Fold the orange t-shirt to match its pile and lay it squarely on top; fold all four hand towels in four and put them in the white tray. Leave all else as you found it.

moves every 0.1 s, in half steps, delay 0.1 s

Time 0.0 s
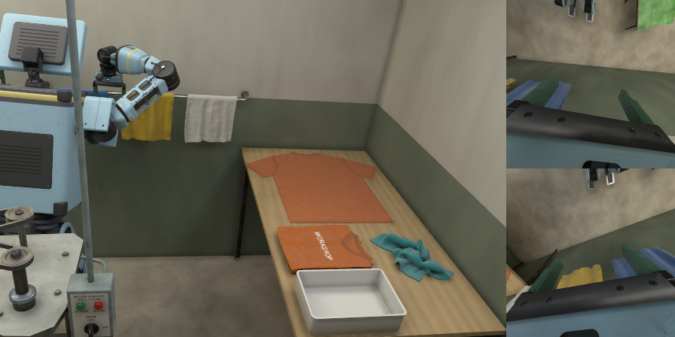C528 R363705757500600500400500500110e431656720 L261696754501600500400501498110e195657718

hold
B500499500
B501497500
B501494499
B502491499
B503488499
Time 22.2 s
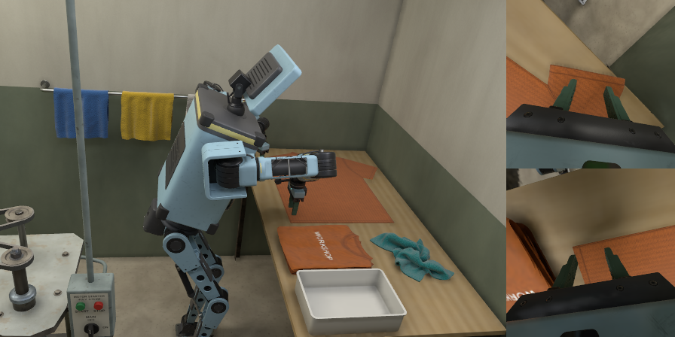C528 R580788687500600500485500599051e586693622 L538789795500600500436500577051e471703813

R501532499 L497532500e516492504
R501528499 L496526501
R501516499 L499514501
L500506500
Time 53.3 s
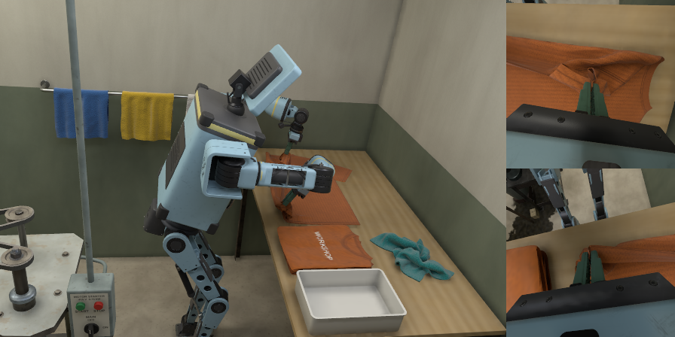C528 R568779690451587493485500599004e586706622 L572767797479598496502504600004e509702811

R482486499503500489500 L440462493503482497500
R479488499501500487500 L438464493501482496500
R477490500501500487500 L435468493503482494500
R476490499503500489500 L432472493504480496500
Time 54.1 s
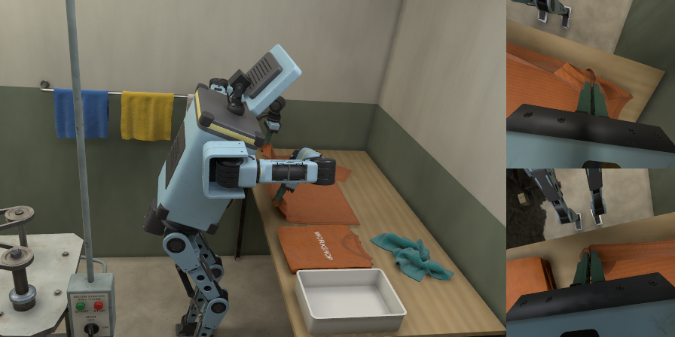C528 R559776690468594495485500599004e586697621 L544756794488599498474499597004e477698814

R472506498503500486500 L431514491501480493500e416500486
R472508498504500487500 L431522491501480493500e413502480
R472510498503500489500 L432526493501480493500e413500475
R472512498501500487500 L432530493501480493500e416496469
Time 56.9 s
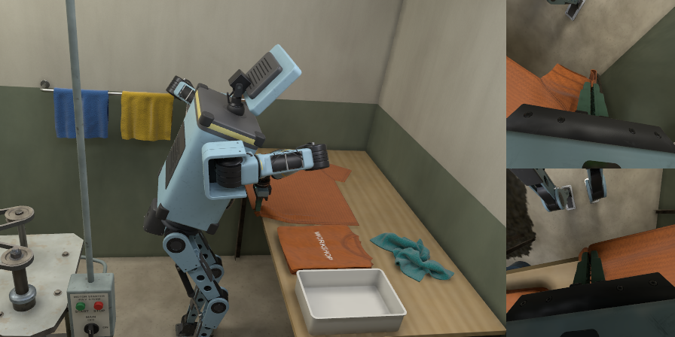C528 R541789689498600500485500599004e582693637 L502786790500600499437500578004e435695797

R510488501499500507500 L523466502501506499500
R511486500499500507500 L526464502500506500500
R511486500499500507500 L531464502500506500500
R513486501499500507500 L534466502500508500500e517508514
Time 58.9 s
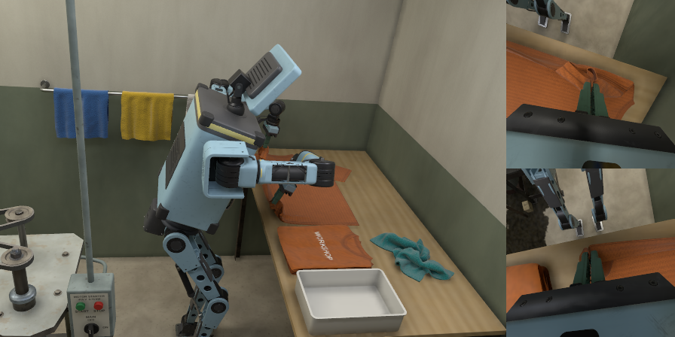C528 R558779690456590494485500599004e586702622 L548761795480598496480500598004e485699815

R514504500497500514500 L547514506494516509500
R516504501497500514500 L547518506496516510500
R514506500497500514500 L545524505496516510500
R514506500497500514500 L543526505494516509500
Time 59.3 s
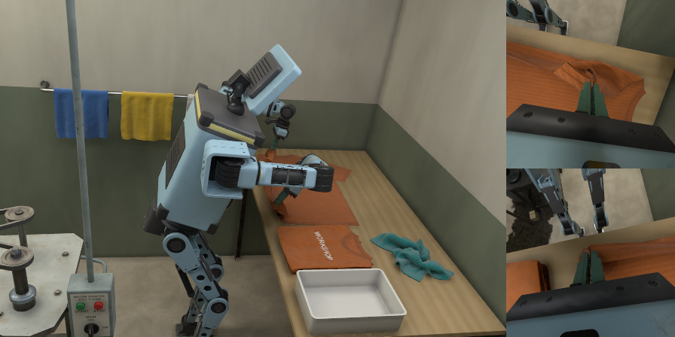C528 R561780689447584493486500599004e586707622 L558765796472596495491503600004e500701813

R511506500497498514500 L540526505494514509500
R510506501499498513500 L537526505497514509500e558506486
R510506501497500511500 L535530504497514506500e553506485
R510506501497500509500 L535530504496512504500
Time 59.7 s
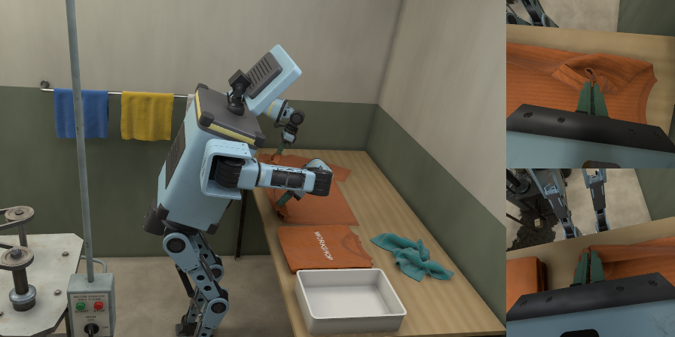C528 R564782689439578491485500599004e585711624 L567771797466594494502507600004e512703810

R508504500499500507500 L533532504496508504500
R508508500499500507500 L530538504497508506500
R508506500499500507500 L528540502497508506500
R506508500497500509500 L526540502496508504500
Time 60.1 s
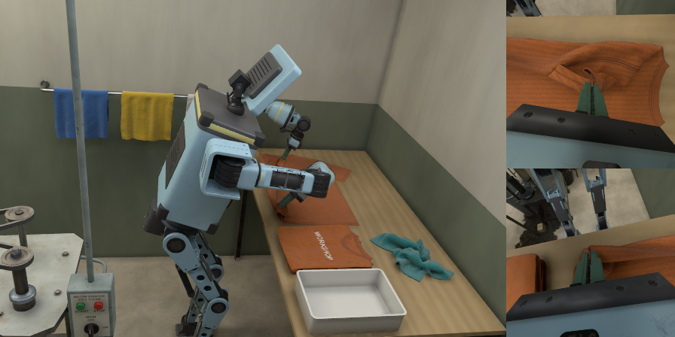C528 R565783689434575490485500599004e584714625 L573779797461592493508510599004e522707806

R506508500499500507500 L523538502497508503500
R506506500500500506500 L518534504497508503500
R503504500499500504500 L514528503499506501500
R503504500 L510520501499504501500
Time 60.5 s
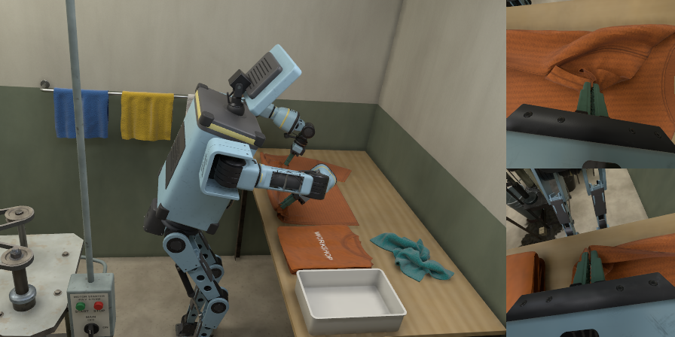C528 R566784690431571490485500599004e583717627 L577786798459591493512513598004e528711802

R501502499499500501500 L506510500
hold
hold
hold
L500500500
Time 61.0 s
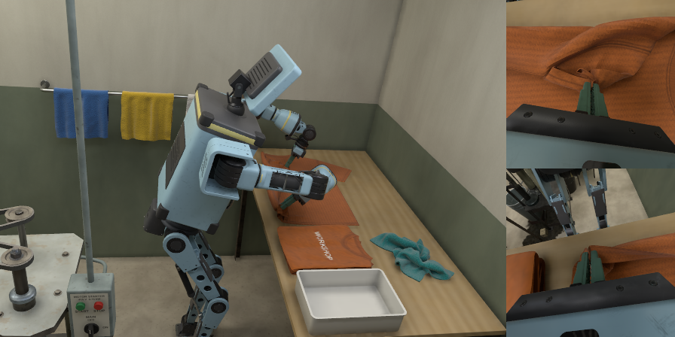C528 R567784689430571489485500599004e583717627 L578788798458591493513513598004e529712801

R500500500500500500511
hold
hold
hold
hold
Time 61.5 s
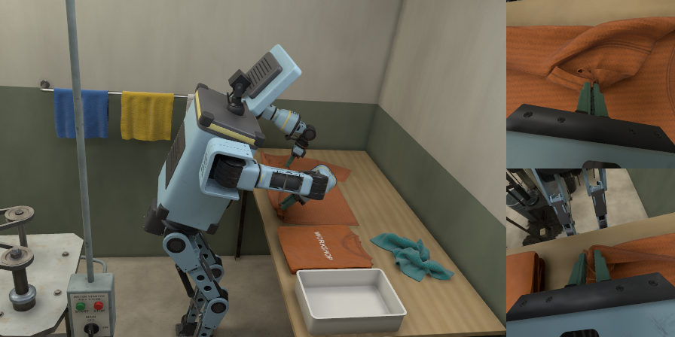C528 R567784689430571489485500599015e583717627 L578788798458591493513513598004e529712801

hold
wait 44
R500500500500500500515
hold
hold
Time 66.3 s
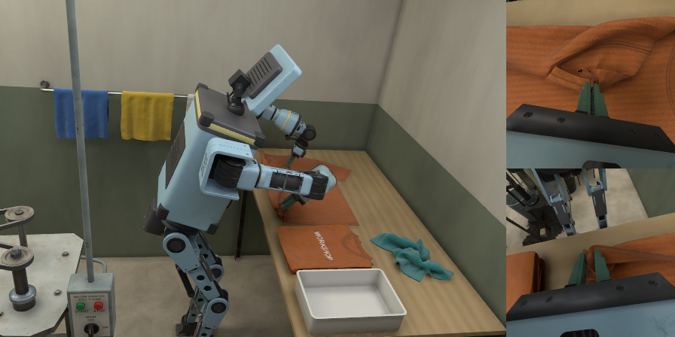C528 R567784689430571489485500599023e583717627 L578788798458591493513513598004e529712801

hold
R500500500500500500510
hold
R501500501
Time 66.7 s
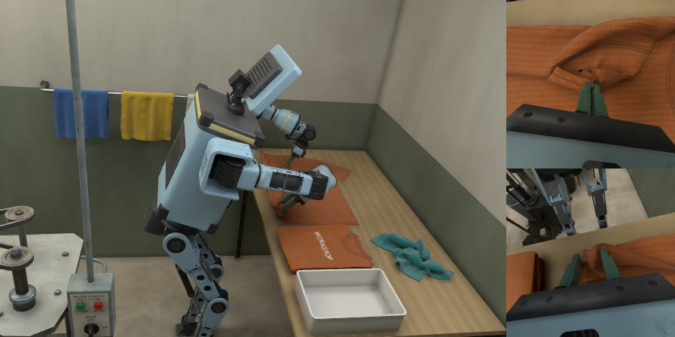C528 R567784689430571489485500599040e583717627 L578788798458591493513513598004e529712801

R504496501501500499500
R510490501503500494504
R517484503501500490500
R521482501501500487504
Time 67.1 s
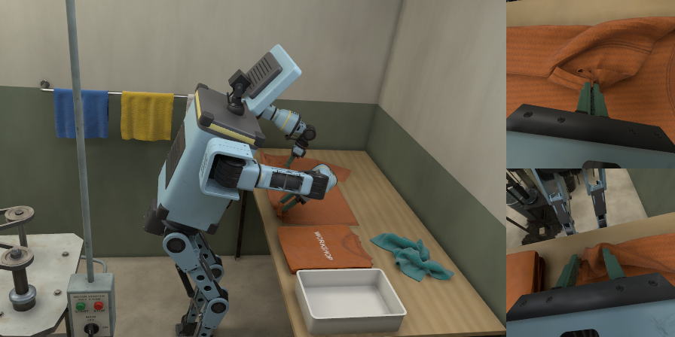C528 R568783690432573490485500599044e583715627 L578788798458591493513513598004e529712801

R526478502503500486500
R530472504503500486500
R534470502502500480500e508454494
R535470501505500474504
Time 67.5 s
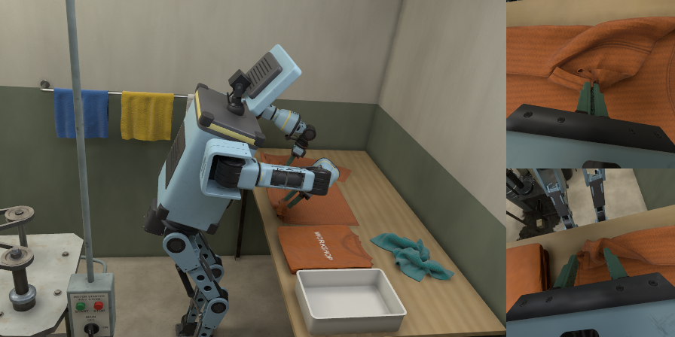C528 R574777690440580491485500599048e585707625 L578788798458591493513513598004e529712801

R538468498507500470500
R540466496506500467500
R542466491505500466500
R542464488505500466500
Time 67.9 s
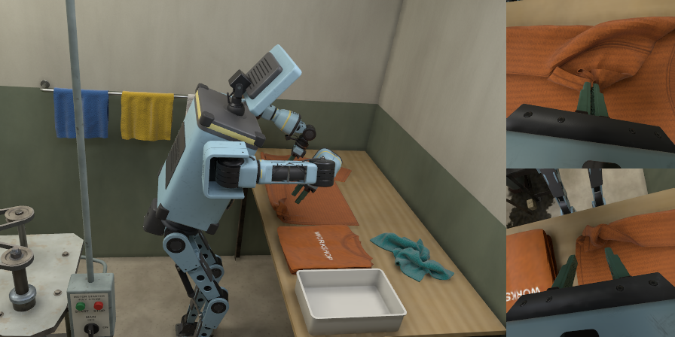C528 R582770690461592495485499599052e586696620 L578788798458591493513513598004e529712801

R545462485505500466500
R546462484505500466503
R544464484505500469500
R538468487504500473500e494454477
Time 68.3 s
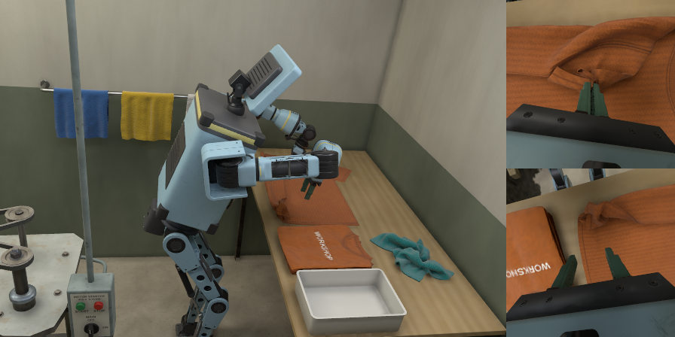C528 R592762686485599498485500599055e586685614 L578788798458591493513513598004e529712801

R531474488502500480500e494462483
R522480491503500486500
R511490494503500491500
hold
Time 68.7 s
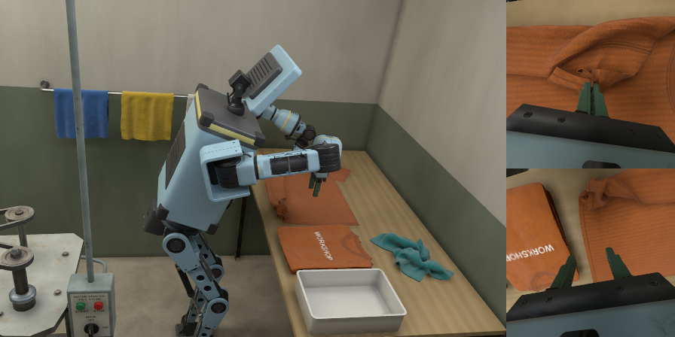C528 R598757684500600500485499599055e585679611 L578788798458591493513513598004e529712801

R501500499
hold
hold
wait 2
R497502500499506499500 L500500500500500500511
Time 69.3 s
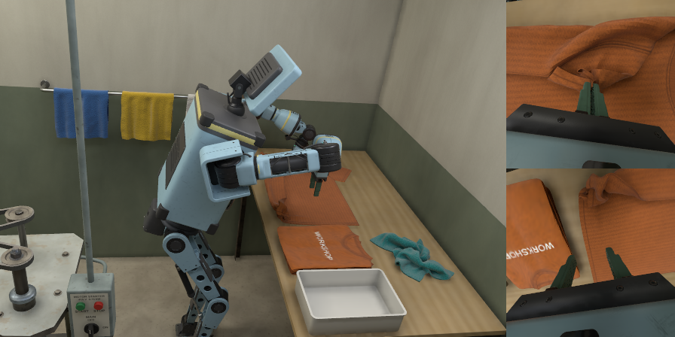C528 R598757684500600501485499599055e585679611 L578788798458591493513513598004e529712801

R493504502499510499500 L500500500500500500526
R487504502500514500500
R484506499499520501500 L500500500500500500517
R482508499499524501500
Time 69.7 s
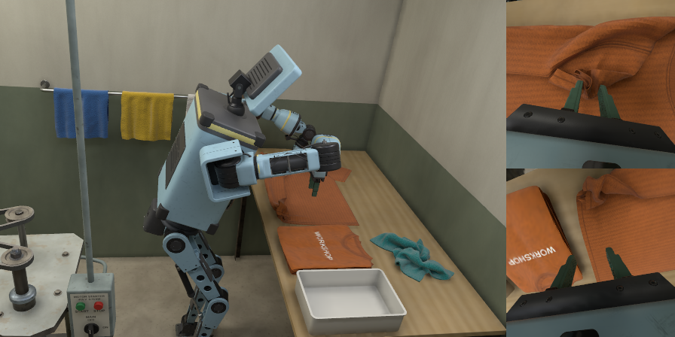C528 R596758684500600500496500600055e585678612 L578788798458591493513513598040e529712801

R480508500500526500500
R479508502500528500500 L504496501
R479508502500530500500 L509492503500500497500
R477508500500530500500 L513486501501498496500e504488499
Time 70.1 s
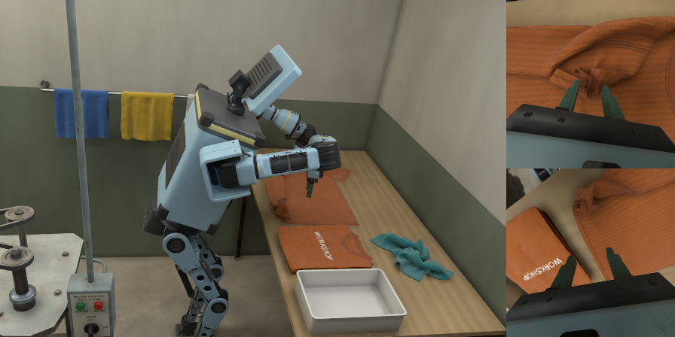C528 R592760684500600500517500599055e585678612 L579787798459591493513513598040e529711801

R479508499500530500500 L514482503501496496503e504486499
R477510500501528501500 L517480503503496494500
R477512500501528501500 L517480503503496494503
R480508500500530500500 L514474503503496494500
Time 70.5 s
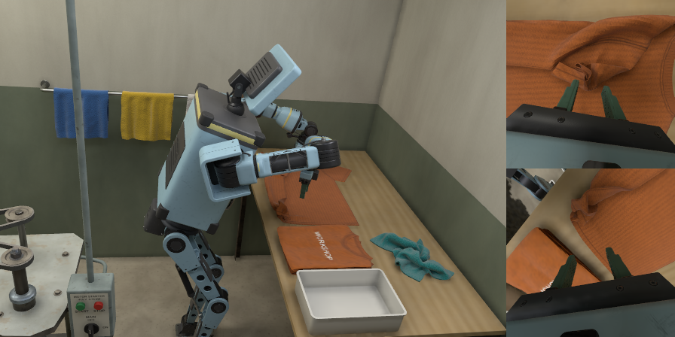C528 R587762684500600500538500592055e585677613 L582783798463593494511511599045e530709801

R480508500500530500500 L509474503503496494500
R477508500500528500500e496488510 L504474501503496491500
R477508500500528500500 L501474499503494489500
R477508500500530500500 L499474499503492489500
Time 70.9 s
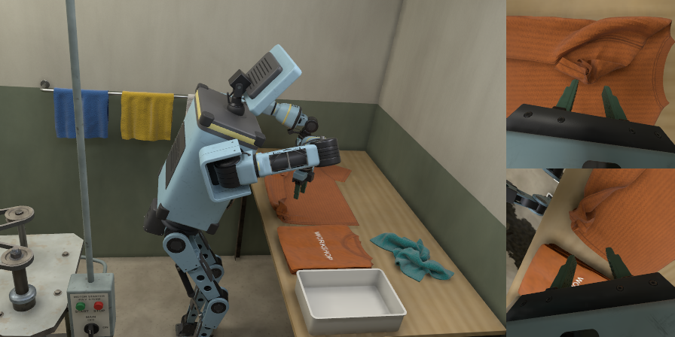C528 R582764684500600500560500580055e584675615 L584777799470595494507508599045e527706804

R477508500500530500500 L497476497503490489500
R480508500500530500500 L493476496503490489500
R479510499499528501500 L489476495503492489500
R477510500499528501500 L484474493503492489500
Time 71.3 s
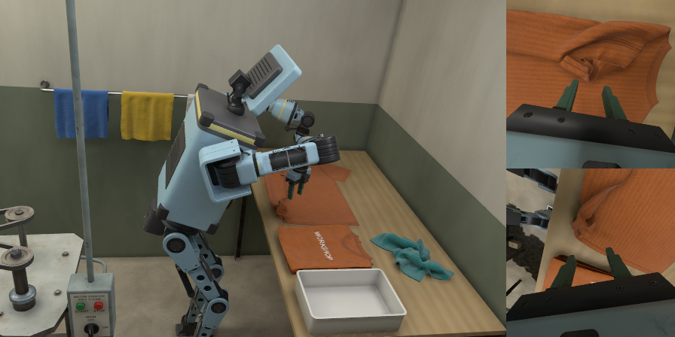C528 R578765684500600500574500567055e584674617 L582772798478597495502505600045e520704807

R477508500500530500500 L483474492501490490500
R477508500500530500500 L480474492501490490500
R479508499500528500500 L477476492503492489500
R480508500500528500500 L473476491504492490500
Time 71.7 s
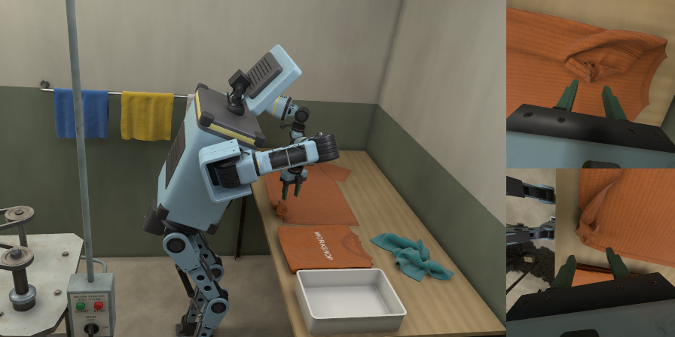C528 R573767685500600500587500549055e583674619 L578766796486599496495503600045e511702811

R479508502500530500500e495490514 L469474486504492490500
R477510500500530500500e495490514 L466474486503492489500
R477508500500528500500e495492514 L464476488501492490500
R480508500500524500500 L466480489501492490500
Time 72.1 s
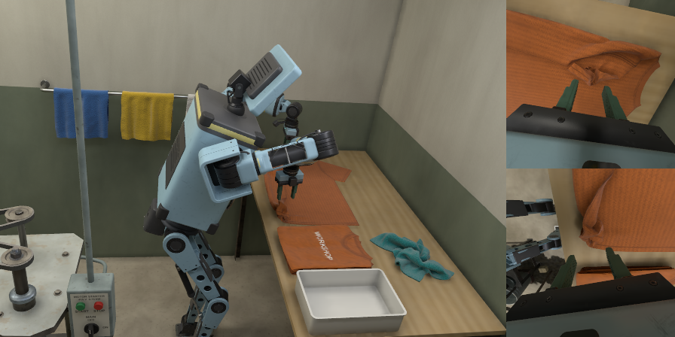C528 R568769685500600500597500526055e582672622 L570760793495600498489501599045e500700813

R486506500500520500500 L469482489501492493500
R489506500499516501500 L473486491500494494500
R492504500500512500500 L480488492501498496500
R494502500500508500500 L489494497
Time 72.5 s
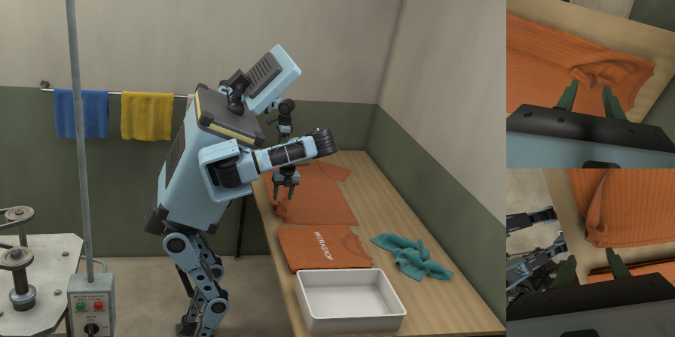C528 R565771685500600500599500516055e582672624 L565757792500600500485500599045e492699814

L496500499500500500500
hold
hold
R499514501 L500500500
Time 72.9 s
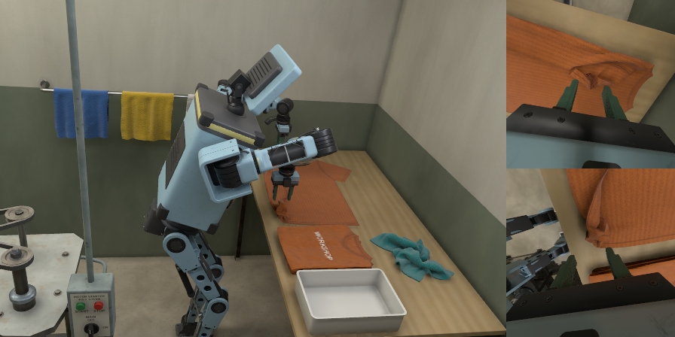C528 R565771685500600500599500514055e581672624 L565757791500600500485500599045e492699814

R499530504
R497544506
R496550507
R496554507
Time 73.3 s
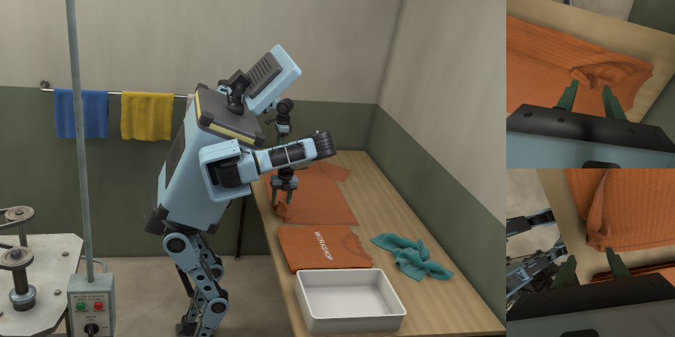C528 R565779686500600500599500514055e582678628 L564757791500600500485500599045e492699814

R496552507
R496544507
R496534504e498520520
R499520501
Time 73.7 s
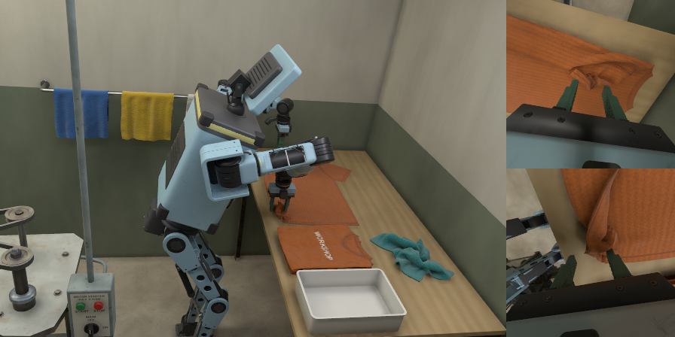C528 R564789687500600500599500514055e582684632 L565757791500600500485500599045e492699814

hold
R500500500
R500500500500500500481
hold
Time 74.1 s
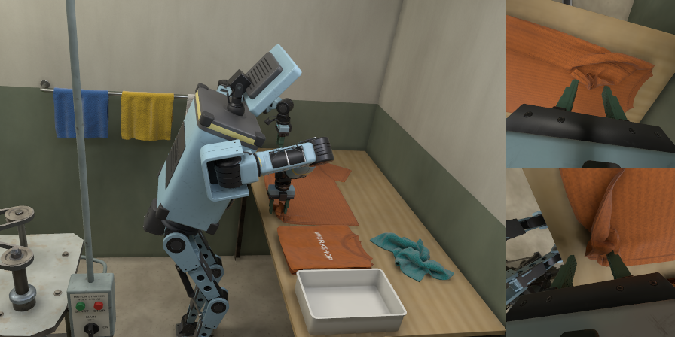C528 R564790688500600500599500514053e582684632 L565757791500600500485500599045e492699814

hold
hold
R500500500500500500482
hold
